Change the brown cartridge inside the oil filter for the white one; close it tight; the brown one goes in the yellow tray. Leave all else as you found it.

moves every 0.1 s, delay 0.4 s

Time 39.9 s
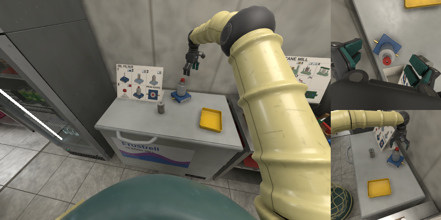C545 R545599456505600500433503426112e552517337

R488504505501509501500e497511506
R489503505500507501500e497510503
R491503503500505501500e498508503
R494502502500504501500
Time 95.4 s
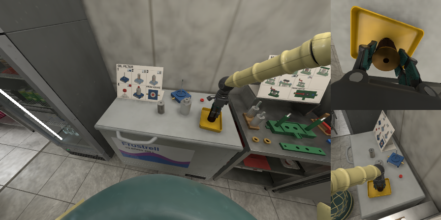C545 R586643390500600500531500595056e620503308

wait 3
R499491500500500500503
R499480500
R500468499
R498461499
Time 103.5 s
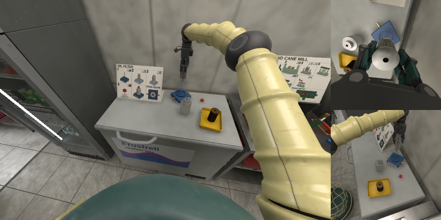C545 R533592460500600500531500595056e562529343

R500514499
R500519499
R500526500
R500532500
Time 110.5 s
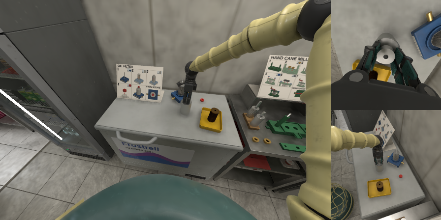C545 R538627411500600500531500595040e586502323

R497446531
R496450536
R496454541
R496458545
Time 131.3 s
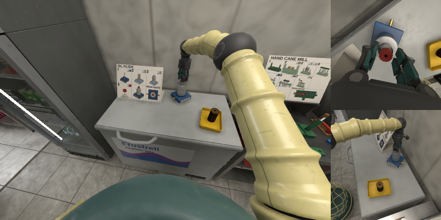C545 R534614460500600500563500422047e553530343

R499500500499448501500
R500500501499448501500
R500500500500448500500e512506502
R500500499500448500500
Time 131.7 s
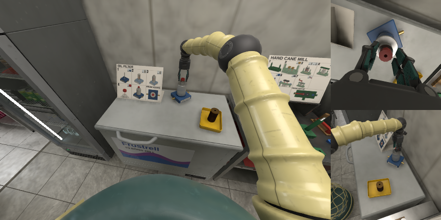C545 R533614460500600500600500494047e557532344

R500499500500448501500
R499500500500448501500
R499501500500448500500
R500500500500448500500
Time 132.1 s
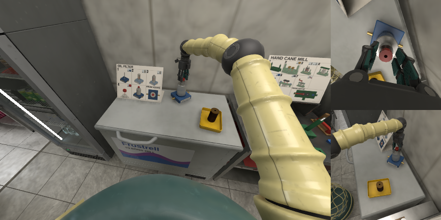C545 R533614460500600500574500567047e562534345

R500499500500448500500
R500499500500448500500e509506501
R500500500499448500500
R500500500499448500500
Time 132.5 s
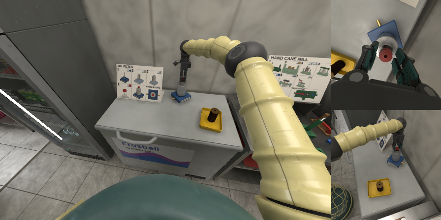C545 R533614460500600500503500600047e565536345

R500500500500448501500
R500500500500450501500
R500500499500458500500
R499500500500468500500e506506501
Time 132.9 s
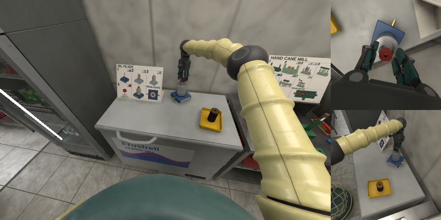C545 R533614460501600500431501572047e568539346

R499499500500483500500
hold
hold
hold
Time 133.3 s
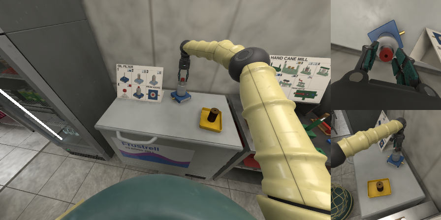C545 R533614460500600500401500511047e570541346

R500500500500512500474
R500500500500526500500
R500500500500538500500
R500500499500547500500
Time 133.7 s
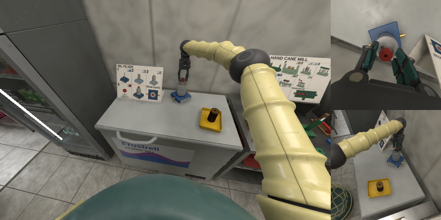C545 R533614460500600501400500502047e572542346

R499500500500551500500
R499500500500552499500
R499500500500554499500e494496498
R499500500500554499500
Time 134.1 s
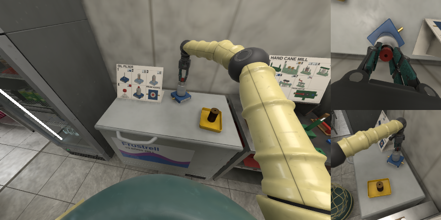C545 R534614460500600500411500545031e570541346

R499500500500553499500
R499500500500553499500
R499500500500553499500
R499500501500553499500
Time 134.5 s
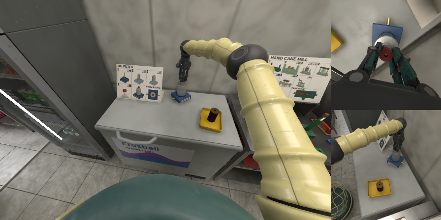C545 R534614460500600500471500596031e567538346

R499500501500554499500e492497499
R499500501500554499500
R499500501500553499500
R499500501501553499500
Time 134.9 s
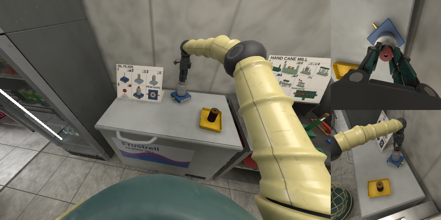C545 R533614460499600500549501587031e564536345

R499500501501553499500
R499500501500553499500
R499500501500553498500e489498499
R500500501500554498500
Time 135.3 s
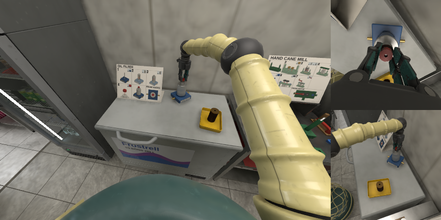C545 R533614460499600500597501524031e560534345

R500500501500554498500
R500500501500553498500
R500500501500553498500
R500500501500553498500
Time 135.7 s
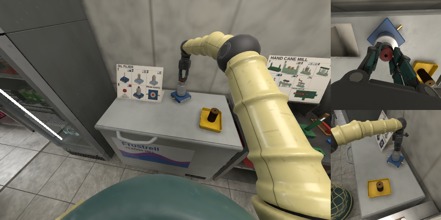C545 R533614460499600500584501445031e556532344

R500500501499553499500
R500500501499553499500e489503499
R500500501499554499500
R500500500500553499500
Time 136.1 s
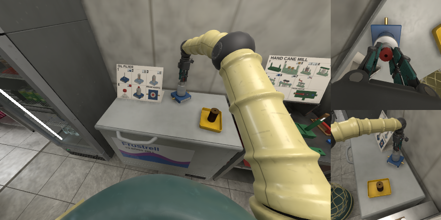C545 R533614460499600501517501402031e551530343

R500500500500544499500
R500499500499533499500
R500499500500519499500
hold
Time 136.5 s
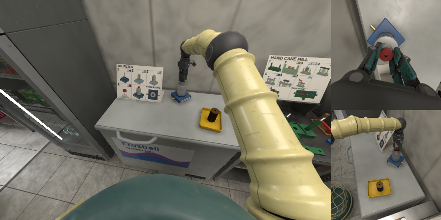C545 R533614460499600501440500420031e546530343

R500499500500501500500
hold
R500499500500498500516
R500499500500487500500
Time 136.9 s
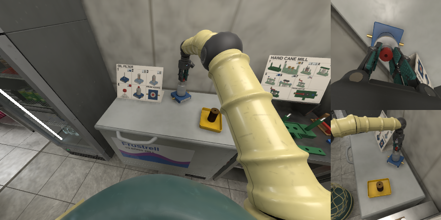C545 R533614460500600500413500451031e542530342

R500500500500474500500
R500501499500461500500
R500500499500451500500e514499502
R500499500500447500500
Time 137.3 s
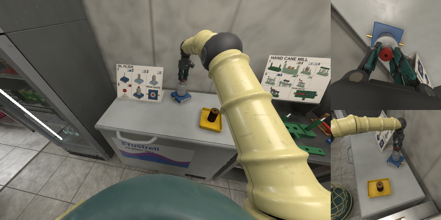C545 R533614460500600500415500448041e542530343

R500500500499446501500
R500500500499445500500
R500500500500445500500
R499500499500446501500
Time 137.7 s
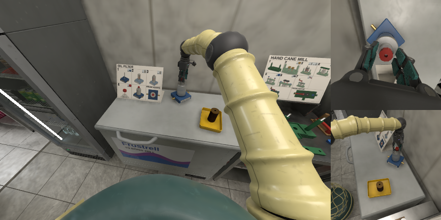C545 R533614460500600500462501407047e546530343

R500500499499446501500
R500500500499446500500
R500501501500446500500e513505502
R500500500500448501500
